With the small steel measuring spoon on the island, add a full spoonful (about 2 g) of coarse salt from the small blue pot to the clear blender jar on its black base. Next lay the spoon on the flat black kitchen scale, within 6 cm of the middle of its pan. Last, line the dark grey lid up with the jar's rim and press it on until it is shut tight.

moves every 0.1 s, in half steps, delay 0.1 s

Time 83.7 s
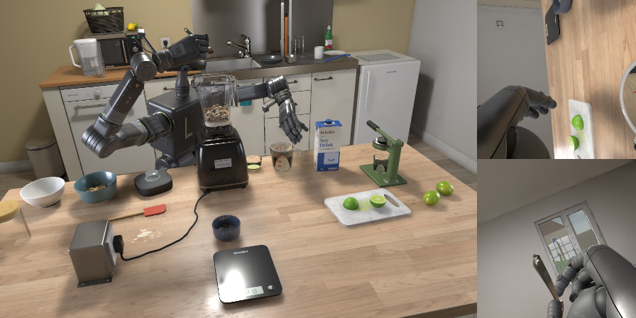C527 R463549566558517580573447458000t517534607i519553608m506544565r490543557l478541552e370617537 L544636568564569466547500588096t515512623i522395624m504394625r487393622l472395602e533622680

hold
hold
hold
hold
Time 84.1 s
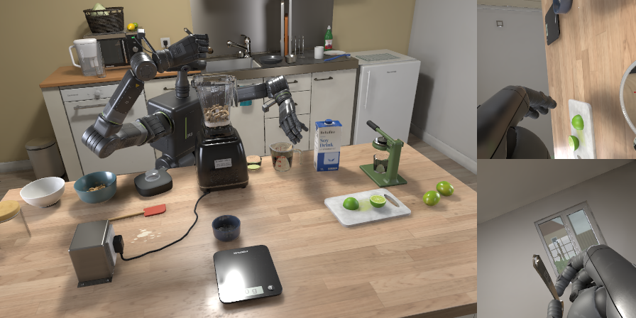C527 R463549566558517580573447458000t517534607i519553608m506544565r490543557l478541552e370617537 L544636568564569466547500588096t515512623i522395624m504394625r487393622l472395602e533622680

hold
hold
hold
hold
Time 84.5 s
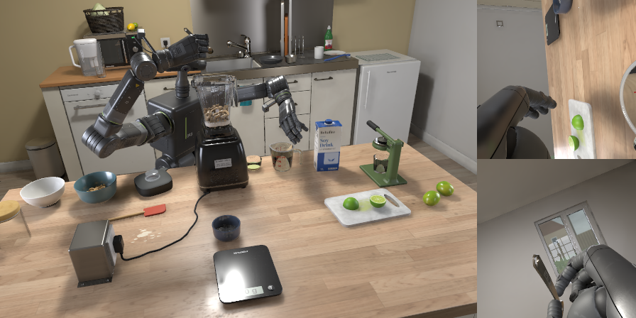C527 R463549566558517580573447458000t517534607i519553608m506544565r490543557l478541552e370617537 L544636568564569466547500588096t515512623i522395624m504394625r487393622l472395602e532622679

hold
hold
hold
hold
